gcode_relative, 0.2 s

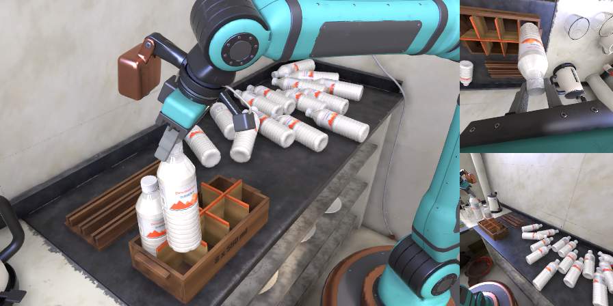R 565 410 340, 46 3 -89, -8 100 0, 31. Camera 265 850 676, 33 -76 -55, -91 -41 1

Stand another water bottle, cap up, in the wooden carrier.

G91 G1 X1.2 Y-2.0 Z-18.6 A-0.1 B-1.8 C0.0 S21.0
